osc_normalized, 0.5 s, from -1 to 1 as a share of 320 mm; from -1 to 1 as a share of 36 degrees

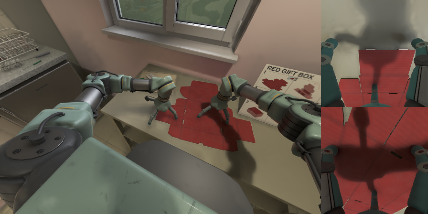R 606 -61 8, 0 0 -100, -98 -21 0, 142, tips 0 -93 140, 81 47 140, -81 46 140. L 449 218 15, -1 8 -100, 74 67 4, 142, tips 0 93 140, 81 -46 140, -81 -46 139. Base. Head 27 52. Camera 93 36 597, 55 29 -79, 46 -89 0

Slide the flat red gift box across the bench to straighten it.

[-0.006, 0.002, -0.003, 0.000, 0.000, 0.000, -1.00, 0.000, 0.000, 0.000, -0.002, -0.001, 0.004, 0.000, 0.000, 0.000, -0.002, 0.004, -0.001, -0.007, 0.003, -0.011, -1.00, 0.000, 0.000, 0.000, 0.000, 0.000, 0.000, 0.000, 0.000, 0.000, 0.000, 0.000, 0.000, 0.000, 0.000]
